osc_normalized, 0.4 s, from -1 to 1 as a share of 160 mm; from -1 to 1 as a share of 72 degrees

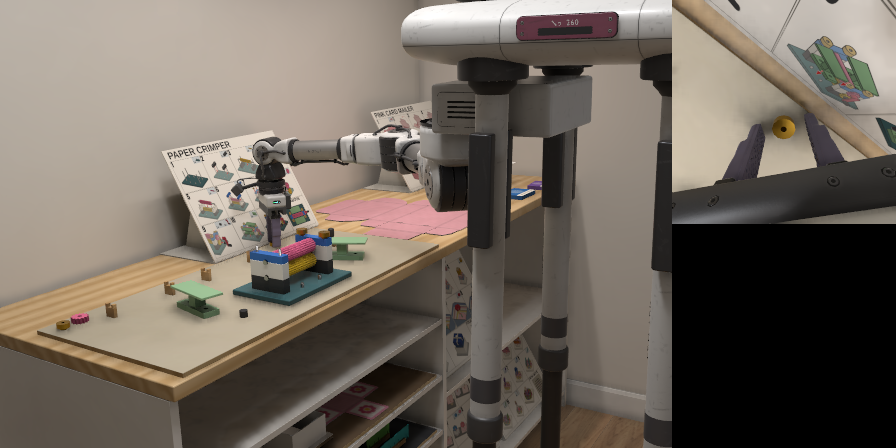R 864 -228 888, 0 1 -100, 78 -62 0, 46. Base. Camera -369 1233 1381, 56 -79 -23, -82 -57 -4

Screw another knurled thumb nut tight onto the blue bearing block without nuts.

[-0.002, -0.001, -0.006, 0.000, 0.000, 0.000, 0.99, 0.000, 0.000, 0.000]
